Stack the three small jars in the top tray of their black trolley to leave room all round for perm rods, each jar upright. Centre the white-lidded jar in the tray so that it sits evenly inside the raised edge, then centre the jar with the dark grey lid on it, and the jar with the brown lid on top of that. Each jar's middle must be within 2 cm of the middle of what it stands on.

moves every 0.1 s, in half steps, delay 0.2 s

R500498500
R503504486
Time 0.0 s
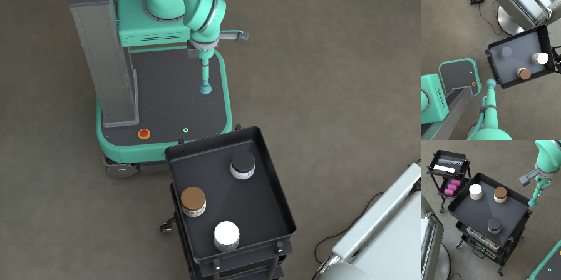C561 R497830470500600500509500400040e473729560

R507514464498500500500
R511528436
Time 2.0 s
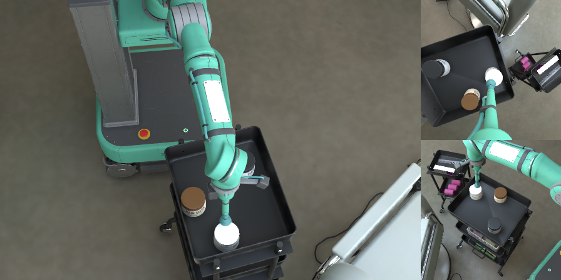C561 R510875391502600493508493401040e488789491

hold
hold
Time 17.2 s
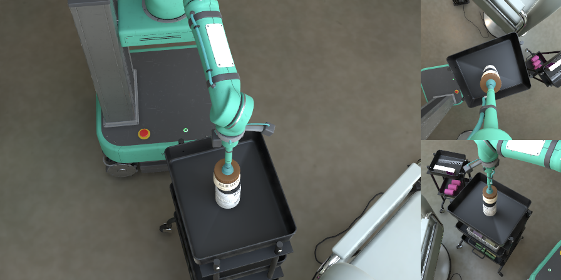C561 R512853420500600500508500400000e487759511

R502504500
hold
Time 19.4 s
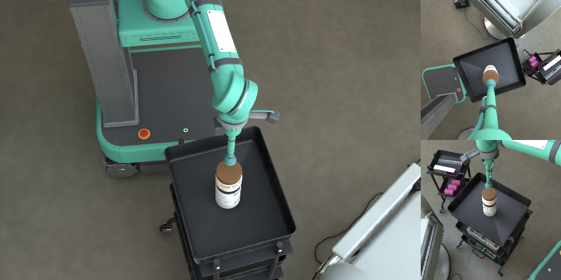C561 R513834420500600499508499400040e487755514

R500476502
hold
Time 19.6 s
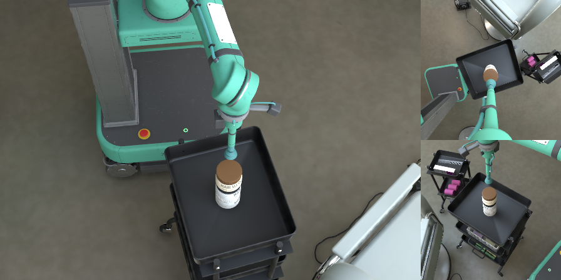C561 R513828420500600500508500400040e487755513

hold
hold
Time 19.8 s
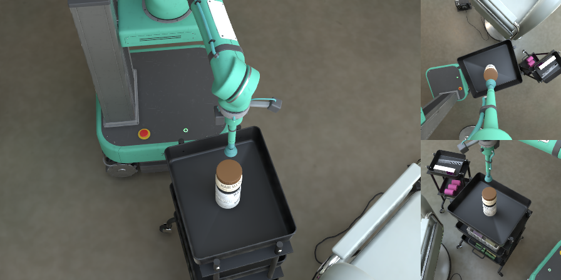C561 R513826420500600500508500400040e487755513

hold
hold
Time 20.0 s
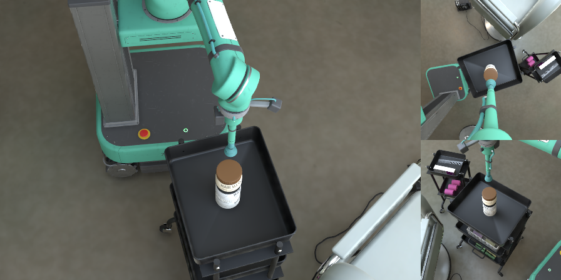C561 R513827420500600500508500400040e487756513

hold
hold
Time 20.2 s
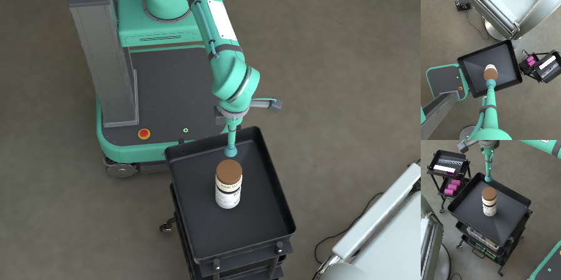C561 R513827420500600500508500400040e487756513

hold
hold
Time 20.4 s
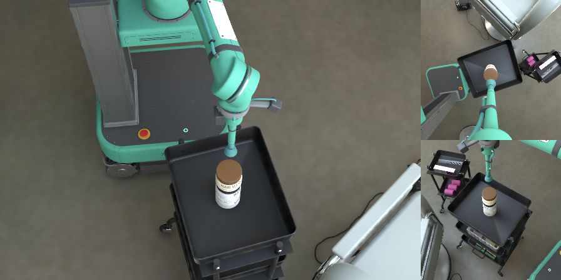C561 R513827420500600500508500400040e487756513

hold
hold
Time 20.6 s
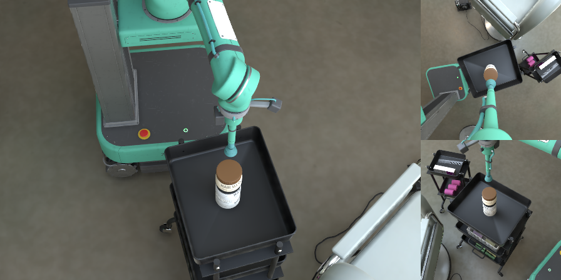C561 R513827420500600500508500400040e487756513

done
